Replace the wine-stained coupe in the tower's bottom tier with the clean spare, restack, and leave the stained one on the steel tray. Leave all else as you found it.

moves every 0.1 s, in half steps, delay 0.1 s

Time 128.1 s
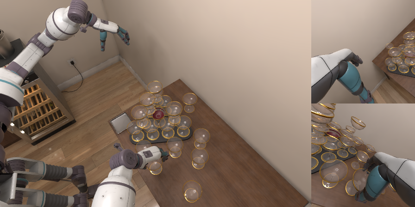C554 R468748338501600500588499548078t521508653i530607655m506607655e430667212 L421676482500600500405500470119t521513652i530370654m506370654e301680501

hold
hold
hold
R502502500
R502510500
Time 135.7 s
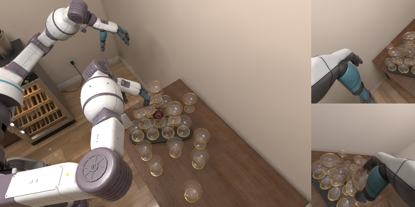C554 R452695398501600500599499489078t522509653i530608655m506607654e451630289 L421676482500600500405500470119t521513652i530370654m506370654e301680501

R592452512500492500500
R609480514500492500500
R615492515500492500500
R615496517502490500500
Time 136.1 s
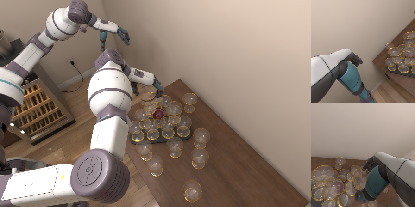C554 R467686400500600499600500494078t522509653i530608655m506607654e450625287 L421676482500600500405500470119t521513652i530370654m506370654e301680501

R615498517502488498500
R615500515501488496500e507530505
R615502515501488496500
R615508515502488498500
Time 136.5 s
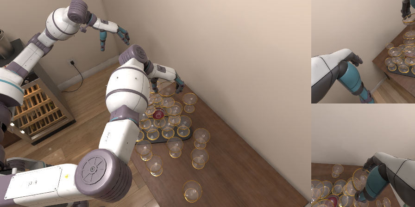C554 R493685404500600499600500502078t522509653i530608655m506607654e451629288 L421676482500600500405500470119t521513652i530370654m506370654e301680501

R615510517502488498500
R611522517504490497500
R607536516504490497500
R601550515502490498500
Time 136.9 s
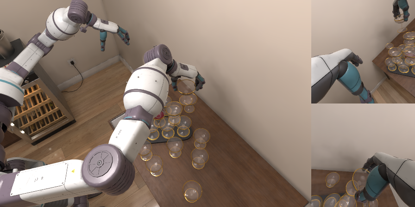C554 R516688408500600500599501510078t522509653i530608655m506607654e452634293 L421676482500600500405500470119t521513652i530370654m506370654e302680501

R595564514501490496500
R580582512501490496500
R564598508501492496500
R545608506502494498500
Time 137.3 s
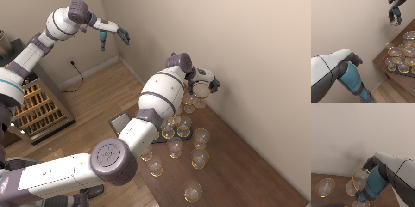C554 R534702410500600500599500517078t522509653i530608655m506607654e452643302 L421676482500600500405500470119t521513652i530370654m506370654e302680501

R529614504
R514616502
R506618501
R502616500
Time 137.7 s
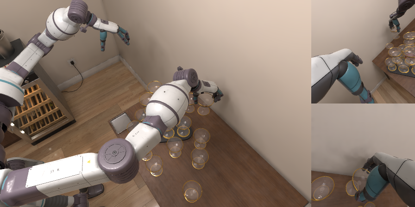C554 R539724411500600500598500519078t522509653i530608655m506607654e451655307 L421676482500600500405500470119t521513652i530370654m506370654e301680501

R500610500
R500592500
R498564502
R500534500500500498500
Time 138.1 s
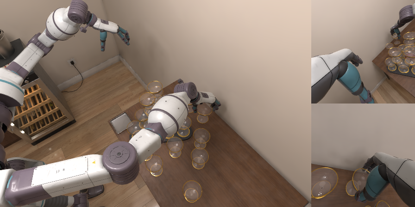C554 R540744411500600500598500519078t522509653i530608655m506607654e450667309 L421676482500600500405500470119t521513652i530370654m506370654e301680501

hold
hold
hold
R500500500
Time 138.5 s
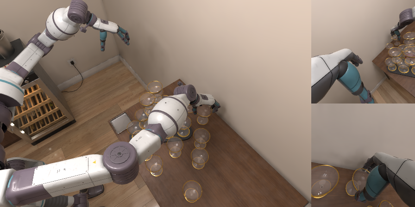C554 R539747411501600500598499519078t522509653i530608655m506607654e450669310 L421676482500600500405500470119t521513652i530370654m506370654e301680501

hold
R500504502
R501510504
R499522504
R500528502
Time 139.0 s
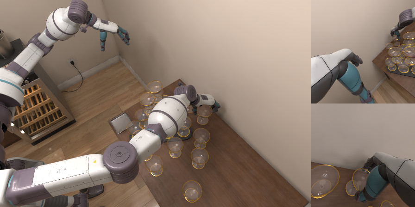C554 R540749411501600500598499519078t522509653i530608655m506607654e450670311 L421676482500600500405500470119t521513652i530370654m506370654e301680501

R500526500
R500516500
hold
hold
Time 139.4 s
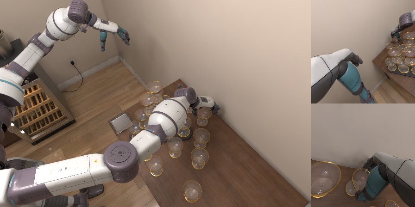C554 R540753411501600500598499519078t522509653i530608655m506607654e449672312 L421676482500600500405500470119t521513652i530370654m506370654e301680501

hold
R500500500
R500502500498498500500t500509500i499493500m500497500
Rt500503500i500498500m500499500
R500498502500498500500t500499500i500501500m500501500
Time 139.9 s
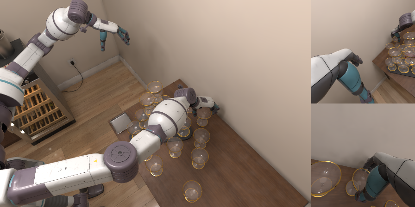C554 R540754411501600500598499519079t522509653i530608655m506607654e449673312 L421676482500600500405500470119t521513652i530370654m506370654e301680501

R500498500
Ri500501500m500501500
Rt500499500i500501500m500501500
R500496500t500497500i500503500m500503500
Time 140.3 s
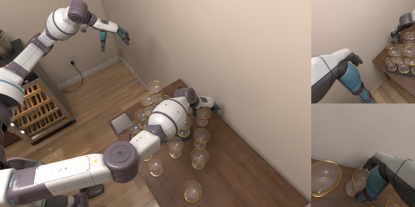C554 R539754411501600500598499520082t522507653i530610655m506609655e449673312 L421676482500600500405500470119t521513652i530370654m506370654e301680501

R500484500t500493500i500507500m500507500
R500466500t500490500i500509500m500509500
R500438500t500490500i500510500m500510500
R498412500t500493500m500508500
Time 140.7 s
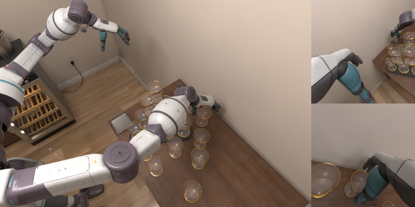C554 R540749411501600500598499520100t522498653i530619655m505617655e449671311 L421676482500600500405500470119t521513652i530370654m506370654e301680501

R500394500
R498388500
R494386501
R486390502i499500500
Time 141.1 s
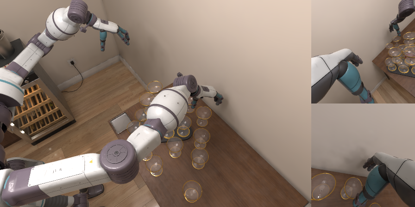C554 R539728411501600500598499520110t521493653i530623655m505623655e451660308 L421676482500600500405500470119t521513652i530370654m506370654e301680501

R460406503500504502500
R428428506500508502500
R402456509500512502500
R390480511498512500500
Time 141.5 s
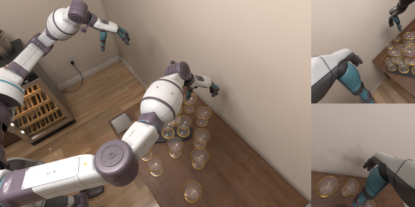C554 R529710412501600501599499517110t521493653i530624655m505623655e452649303 L421676482500600500405500470119t521513652i530370654m506370654e301680501

R386498511498514502500
R385502513498514502500
R384502511498514502500
R384502511498514502500
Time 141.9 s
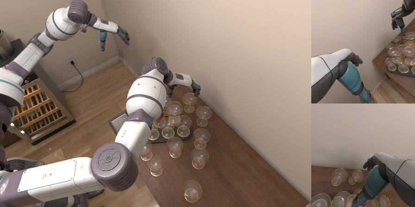C554 R507709415502600500600498507110t521493653i529624655m505623655e452645299 L421676482500600500405500470119t521513652i530370654m506370654e301680501

R384504511499516504500
R385504513499514504500
R385504513498514502500
R386504511498512502500
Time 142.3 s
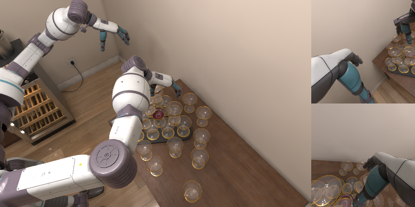C554 R483709416501600501600499497110t522493653i529624655m505623655e452642300 L421676482500600500405500470119t521513652i530370654m506370654e301680501

R391510513498510502500
R405518511498510502500
R437528508
R470532504
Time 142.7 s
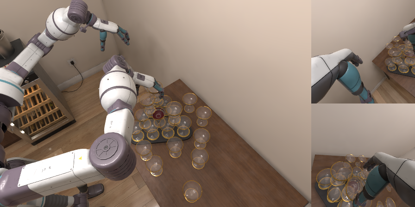C554 R463711418501600501599499490110t522493653i529623655m505623655e451642306 L421676482500600500405500470119t521513652i530370654m506370654e301680501

R494524501
hold
hold
hold
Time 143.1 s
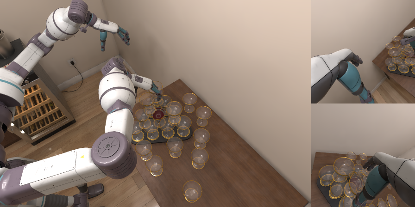C554 R461715419500600500599500489110t522493653i529623655m505623655e451644308 L421676482500600500405500470119t521513652i530370654m506370654e301680501

hold
hold
R500508500
R500516500
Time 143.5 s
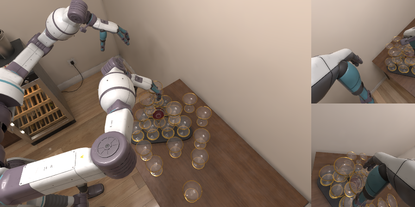C554 R461715419500600500599500489110t522493653i529623655m505623655e451644308 L421676482500600500405500470119t521513652i530370654m506370654e301680501

R500530500e502524500
R500536500
R500534500
R500522500
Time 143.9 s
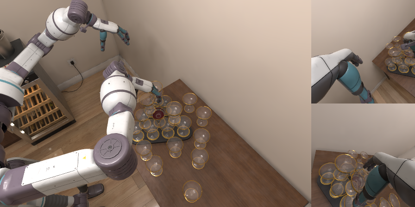C554 R461721419500600500599500489110t522493653i529623655m505623655e451648308 L421676482500600500405500470119t521513652i530370654m506370654e301680501

hold
hold
R500500500
hold
hold
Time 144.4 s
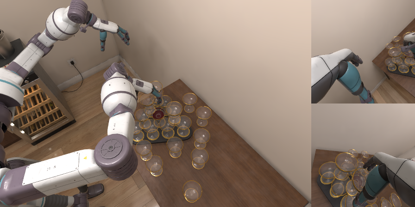C554 R461723419500600500599500489110t522493653i529623655m505623655e451649308 L421676482500600500405500470119t521513652i530370654m506370654e301680501

Rt500504500i500497500m500497500
Rt500507500i500493500m500493500
Rt500509500i500491500m500490500
Rt500510500i500490500m500490500
Rt500510500i500490500m500490500
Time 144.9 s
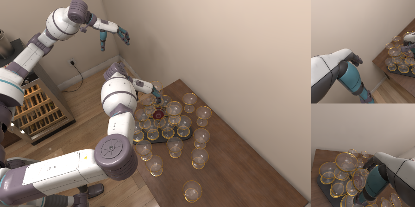C554 R461723419500600500599500489096t522500653i529616655m506617655e451650308 L421676482500600500405500470119t521513652i530370654m506370654e301680501

Rt500511500i500490500m500490500
Rt500510500i500489500m500489500
Rt500502500i500499500m500501500
Rt500507500i500497500m500501499
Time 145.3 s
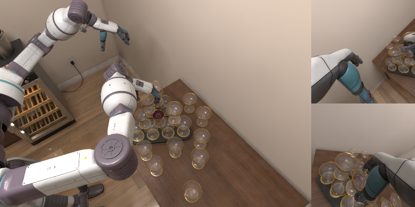C554 R461723419500600500599500489079t522507653i529607655m505605655e451650308 L421676482500600500405500470119t521513652i530370654m506370654e301680501

Rt500512500i500495500m500500499
hold
Rt500512500i500491500m500495500
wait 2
R500484500
R500466498
R502432498
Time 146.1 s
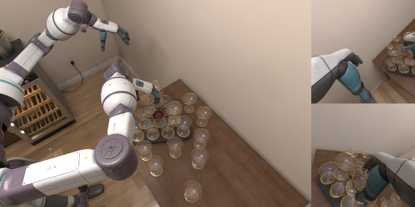C554 R461722419500600500599500489078t521509653i530608655m505607655e451649308 L421676482500600500405500470119t521513652i530370654m506370654e301680501

R505408495
R517390492500498500500
R530390482500496500500
R547398474500492500500
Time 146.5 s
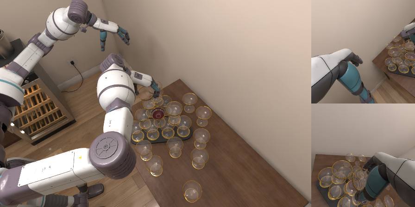C554 R462705418500600500599500490078t521509653i530608655m505607655e451640306 L421676482500600500405500470119t521513652i530370654m506370654e301680501

R562408466500488502500
R579430455500486502500
R592448449500486500500
R598472445500486500500
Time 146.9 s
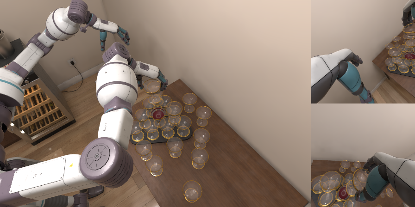C554 R474687411500600500600500497078t521509653i530608655m505607655e451631295 L421676482500600500405500470119t521513652i530370654m506370654e301680501

R604484444500484500500
R603498442502484500500
R603508442502482498500
R601518442502482498500
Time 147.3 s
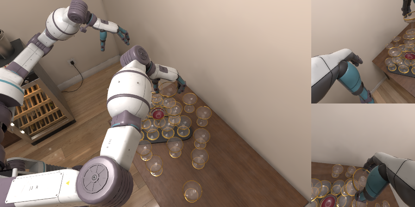C554 R495683400499600500600501508078t521509653i530608655m505607655e452632282 L421676482500600500405500470119t521513652i530370654m506370654e301680501

R601526442500482498500
R600532444500482500500
R600536446502482500500t501512500
R596544447502482500500
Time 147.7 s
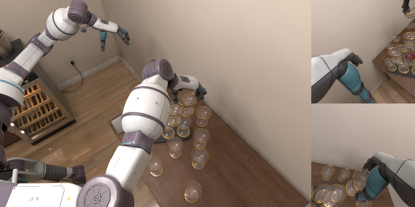C554 R513687390500600499598500520078t521509653i530608655m505607655e452637273 L421676482500600500405500470119t521513652i530370654m506370654e301680501

R594550447502484498500
R590560450502484498500
R586568452502484498500
R579578457500484498500
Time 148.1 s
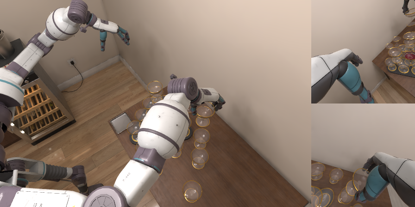C554 R534697378500600500594500533078t522509653i530608655m505607655e452645268 L421676482500600500405500470119t521513652i530370654m506370654e301680501

R572586462500486498500
R562596468502486500500
R553604473502488500500
R540610479500490498500
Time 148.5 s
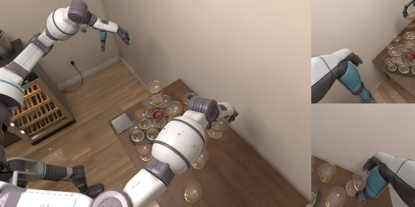C554 R549714370500600500590500543078t522509653i530608655m505607655e453655269 L421676482500600500405500470119t521513652i530370654m506370654e301680501

R528614486500492498500
R517614492
R510606499
R504580501
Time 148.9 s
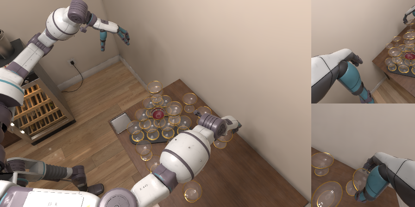C554 R556736366500600500588500548078t522509653i530608655m505607655e453667272 L421676482500600500405500470119t521513652i530370654m506370654e301680501

R500552502
R498524502
hold
hold
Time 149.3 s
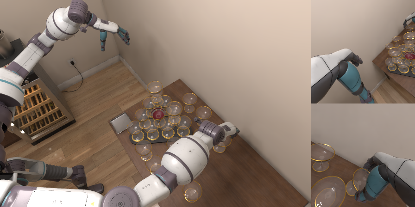C554 R557748366500600500588500548078t522509653i530608655m505607655e452673275 L421676482500600500405500470119t521513652i530370654m506370654e301680501

hold
hold
R500504500
R500508500
R498518500
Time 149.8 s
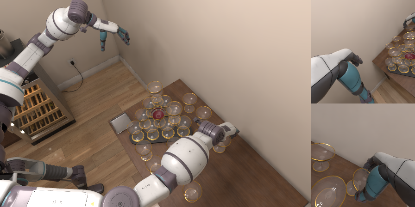C554 R557749366500600500588500548078t522509653i530608655m505607655e452674275 L421676482500600500405500470119t521513652i530370654m506370654e301680501

R498522500500500498500
R500522500
R500516500
hold
